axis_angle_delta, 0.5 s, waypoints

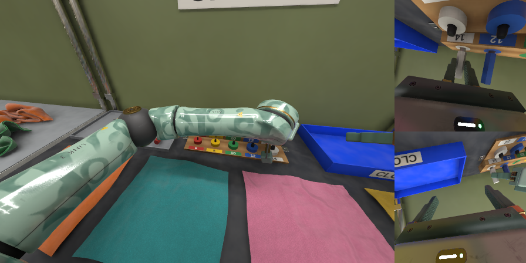R 645 -274 130, 74 34 -58, -37 93 8, 110. L 722 -79 71, 83 -23 -50, 27 96 1, 20. Base. Head 20 36. Camera 287 30 317, 76 28 -58, 34 -94 0

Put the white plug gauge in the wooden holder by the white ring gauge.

right position: 0.0 0.0 0.0
left position: 0.0 0.0 -0.2; gripper: 0.0
base: 0.0 0.0 0.0
